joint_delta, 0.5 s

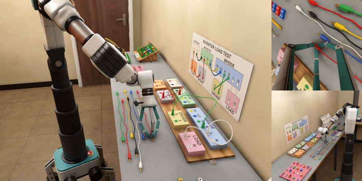R joints 31 66 -79 109 40 -88 -16, 325 -511 13, -17 -49 -86, 28 81 -52, 10, tips 0 -14 197, 9 3 198, -9 4 197. Torso joints 527. Base. Camera -107 -1194 703, 40 79 -47, 89 -46 -2

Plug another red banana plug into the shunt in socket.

R510525513542516474499499t500514495i477489490m523489490 B500500500
